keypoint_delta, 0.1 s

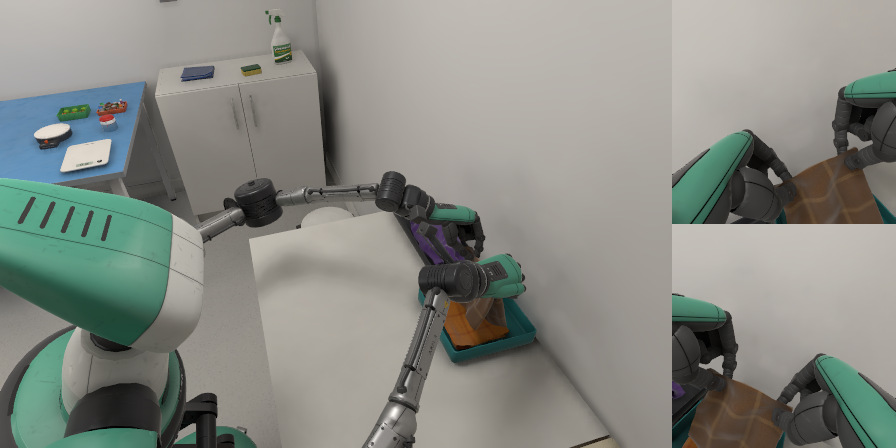R 270 625 574, 20 90 40, 92 -31 24, 0, tips 16 40 123, 16 55 125, 7 45 63, -10 44 56, -22 42 51. L 251 625 661, 36 90 -27, -93 31 -21, 0, tips 16 -41 123, 17 -55 124, 7 -45 63, -10 -43 56, -22 -42 51. Base. Camera 802, -3 63 78, 100 5 0

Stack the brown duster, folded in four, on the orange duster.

R517502505504499502504499501t502525488i505476488m500500500r500499501l500500499 L517502506504500501504500501t502476489i504523489m500501501r500500500l500500500 B500500500
